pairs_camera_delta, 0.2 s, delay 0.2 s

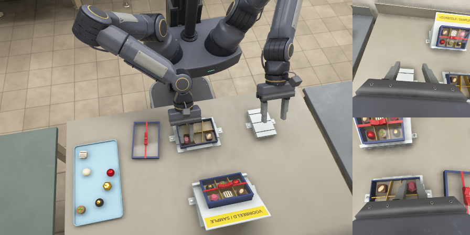R 39 78 863, 10 89 44, -98 16 -11, 24. L 335 0 797, 10 92 37, -98 15 -11, 60. Camera 851, 3 -45 -89

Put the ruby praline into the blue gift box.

R: position x=+0 y=+3 z=+7 rotation rx=+0.1 ry=+0.0 rz=+0.0 grip=+3 | L: position x=+0 y=+0 z=+0
